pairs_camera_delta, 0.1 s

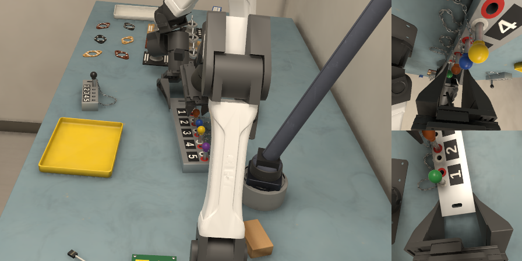R -36 -67 1244, 1 100 -2, -98 1 -18, 60. L 0 -43 1140, -26 28 93, -95 8 -29, 32. Camera 649, 10 -83 -55

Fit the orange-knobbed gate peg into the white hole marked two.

R: grip=-5 | L: position x=+0 y=+1 z=+1 rotation rx=+0.1 ry=+0.2 rz=+0.2 grip=-15
